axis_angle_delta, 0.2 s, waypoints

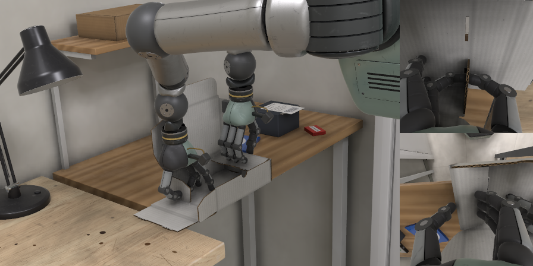R 540 -131 71, 5 -5 -100, 0 100 -5, 41, tips 0 -30 145, 23 24 144, 0 29 146, -23 28 147. L 581 60 10, 0 -6 -100, 5 100 -5, 0, tips 0 10 127, 23 -80 144, 0 -5 130, -23 -81 144. Base. Camera -353 1012 616, 64 -70 -32, -75 -66 -6

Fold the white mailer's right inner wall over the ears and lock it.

right position: 0.1 -0.4 -1.0; rotation: -0.89 -0.43 -0.14 1.3; gripper: 4.0; thumb: 0.0 0.0 0.0; index: 0.0 2.1 0.6; middle: 0.0 -0.1 0.0; ring: 0.0 0.0 0.0
left position: -0.2 0.1 -1.1; rotation: 0.87 0.47 0.14 1.1; thumb: 0.0 -1.5 -0.9; index: 0.0 0.2 0.1; middle: 0.0 2.5 -1.9; ring: 0.0 0.2 0.1
base: 0.0 0.0 0.0
